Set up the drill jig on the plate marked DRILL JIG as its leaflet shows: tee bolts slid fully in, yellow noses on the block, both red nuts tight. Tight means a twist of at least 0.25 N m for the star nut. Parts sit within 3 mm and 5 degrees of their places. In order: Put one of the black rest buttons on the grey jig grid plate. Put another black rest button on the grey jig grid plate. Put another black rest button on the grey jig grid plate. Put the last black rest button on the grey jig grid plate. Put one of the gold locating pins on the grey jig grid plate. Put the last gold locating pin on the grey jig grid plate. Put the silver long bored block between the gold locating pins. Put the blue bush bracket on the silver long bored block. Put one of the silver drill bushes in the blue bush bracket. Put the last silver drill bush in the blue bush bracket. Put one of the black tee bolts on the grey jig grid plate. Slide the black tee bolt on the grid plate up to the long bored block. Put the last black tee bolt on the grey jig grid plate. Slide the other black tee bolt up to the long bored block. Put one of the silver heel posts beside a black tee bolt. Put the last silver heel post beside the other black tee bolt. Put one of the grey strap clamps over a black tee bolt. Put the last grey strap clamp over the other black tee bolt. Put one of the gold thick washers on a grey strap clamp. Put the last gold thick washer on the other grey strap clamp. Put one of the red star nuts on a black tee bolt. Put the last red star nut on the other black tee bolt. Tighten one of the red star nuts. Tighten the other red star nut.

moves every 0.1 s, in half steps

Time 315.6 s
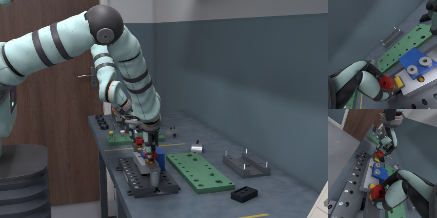C511 R490595543499600500530500596019t512516604i512559605m505536557e463495478 L478594585500600501409500459019t514483604i513440605m506464557e428496618

R496496500499580498500 L498496501497582499500
R496496500499580498500 L496496502500582500500
R496496502499582498500m500500498e498498535 L498496501500582500500t499487497m500500498e476502537
R496496502499582498500e508520516 L498496501497580499500
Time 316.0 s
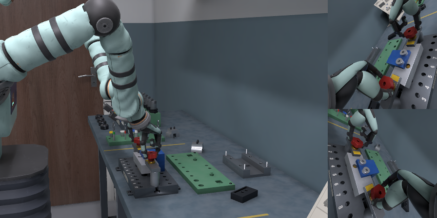C511 R490594543500600500580500560019t512517604i512559605m505536555e462491485 L478594585500600501402499521019t514483604i512440605m506464555e422498630

R497496499500580500500e514532513 L498496501497580499500
R497496499500580500500m500501499e512534523 L500496500498582501500m500499499
R496496500498580501500 L500496500500582500500
R496496500498580501500 L498496501500580500500
